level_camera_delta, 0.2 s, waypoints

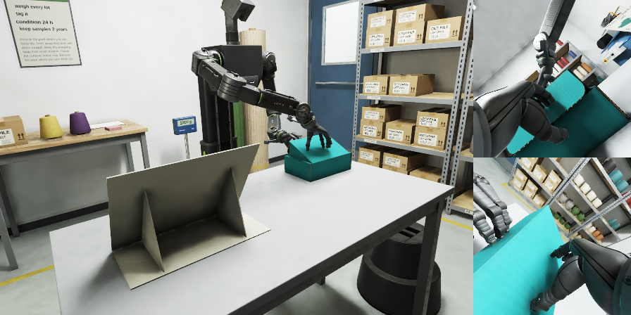R 332 358 1281, 2 100 -4, 90 0 44, 81, tips 13 -9 103, 17 81 107, 3 90 105, -11 90 102, -24 88 86. L 262 388 1388, 37 61 -70, -28 79 54, 52, tips 13 -7 105, 18 -72 105, 3 -72 105, -11 -72 102, -23 -74 92. Base. Camera 1281, -2 29 96, 100 5 0

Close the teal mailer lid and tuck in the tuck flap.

R501500500500500500497t503504500i501500499m500500500r500499500l501499501 L500494503500497500502t500500500i500500500m500496500r500500500l500498499 B500500500
